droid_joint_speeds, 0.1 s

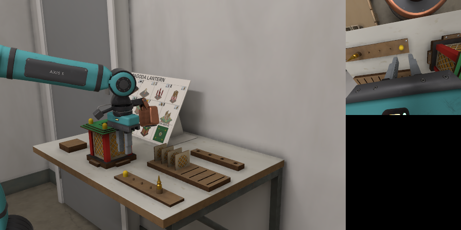R joints 11 -20 124 0 76 -28, 438 -75 101, 0 1 -100, -29 96 1, 27. Camera 22 -1142 502, 48 84 -25, 87 -50 -2

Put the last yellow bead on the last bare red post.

[0.00, 0.04, 0.10, 0.01, -0.14, 0.06, 0.75]
